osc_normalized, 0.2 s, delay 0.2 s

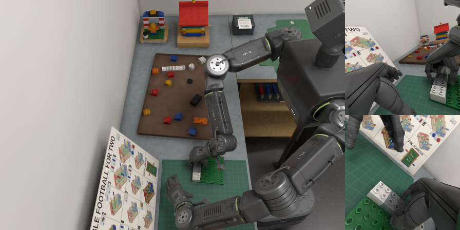R 494 97 24, 1 0 -100, 96 -28 1, 25, tips 13 14 104, 12 65 105, 5 37 62, -8 34 55, -18 33 50. L 570 196 66, -28 -51 -81, -56 78 -30, 81, tips 13 10 103, 18 -89 104, 3 -90 105, -11 -90 102, -24 -88 86. Base. Camera 626 634 1093, -5 -61 -79, -99 14 -5

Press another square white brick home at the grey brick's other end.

[-0.002, 0.003, 0.002, 0.000, 0.000, 0.000, 0.55, 0.000, 0.012, 0.000, 0.000, -0.013, 0.000, 0.000, 0.000, 0.000, 0.000, 0.000, 0.000, 0.000, 0.000, 0.000, 0.000, 0.000, 0.000, 0.000, 0.000, 0.000, -1.00, 0.000, 0.000, 0.000, 0.000, 0.000, 0.000, 0.000, 0.000, 0.000, 0.000, 0.000, 0.000, 0.000, 0.000, 0.000, 0.000, 0.000, 0.000]
